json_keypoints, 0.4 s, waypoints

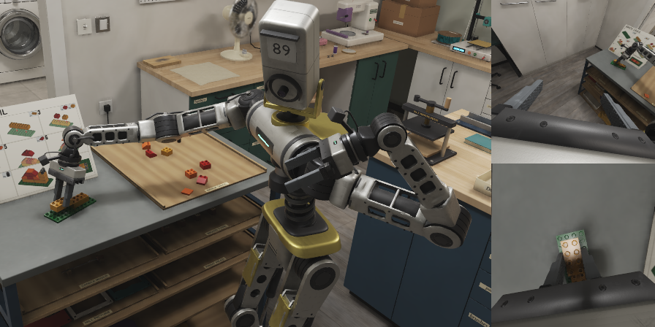R 637 -326 47, 26 19 -95, 60 -80 0, 30. L 202 344 453, 80 -30 -52, -42 -90 -13, 110. Base. Camera 663 1190 985, -34 -81 -47, -93 35 7
{"right": {"points": [605.2, -349.3, 160.0, 621.6, -305.7, 46.6, 651.8, -346.1, 46.6]}, "left": {"points": [106.0, 380.3, 515.6, 174.3, 285.4, 445.1, 229.4, 402.0, 461.4]}, "base": [0.0, 0.0, 0.000]}

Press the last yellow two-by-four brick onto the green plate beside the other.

{"right": {"points": [604.0, -349.9, 147.3, 623.3, -310.2, 33.8, 647.6, -342.7, 33.9]}, "left": {"points": [105.3, 379.9, 515.3, 173.6, 285.0, 444.9, 228.7, 401.7, 461.2]}}
